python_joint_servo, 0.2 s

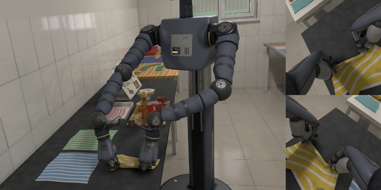R joints 64 1 -105 15 119 -51 -26, 624 -95 37, -42 -1 -91, 76 55 -36, 0, tips 15 39 126, 24 48 125, 6 51 127, -10 43 56, -22 41 51. L joints 50 13 -76 61 44 -59 72, 575 25 35, -30 -29 -91, -90 -23 37, 0, tips 17 -43 122, 22 -57 125, 8 -54 124, -10 -43 56, -22 -42 51. Torso joints 844. Base. Camera 1423 658 706, -77 -55 -31, -56 83 -8
right.servo_j([1.118, 0.022, -1.828, 0.255, 2.075, -0.890, -0.458])
right.gripper.move(0.000)
right.move_thumb(0.015, 0.039, 0.126)
right.move_index(0.024, 0.048, 0.125)
right.move_middle(0.006, 0.051, 0.127)
right.move_ring(-0.010, 0.043, 0.056)
right.move_little(-0.022, 0.041, 0.051)
left.servo_j([0.880, 0.227, -1.328, 1.061, 0.761, -1.032, 1.262])
left.gripper.move(0.000)
left.move_thumb(0.017, -0.043, 0.122)
left.move_index(0.022, -0.057, 0.125)
left.move_middle(0.008, -0.054, 0.124)
left.move_ring(-0.010, -0.043, 0.056)
left.move_little(-0.022, -0.042, 0.051)
torso.move(0.844)
base.move(0.000, 0.000, 0.000)

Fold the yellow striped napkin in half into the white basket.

right.servo_j([1.165, 0.165, -1.878, 0.553, 2.020, -0.794, -0.293])
right.gripper.move(0.003)
right.move_thumb(0.015, 0.033, 0.124)
right.move_index(0.025, 0.062, 0.125)
right.move_middle(0.006, 0.064, 0.126)
right.move_ring(-0.010, 0.041, 0.061)
right.move_little(-0.021, 0.039, 0.056)
left.servo_j([0.878, 0.228, -1.328, 1.067, 0.758, -1.035, 1.267])
left.move_thumb(0.019, -0.068, 0.109)
left.move_index(0.020, -0.040, 0.118)
left.move_middle(0.005, -0.043, 0.117)
left.move_little(-0.021, -0.042, 0.051)
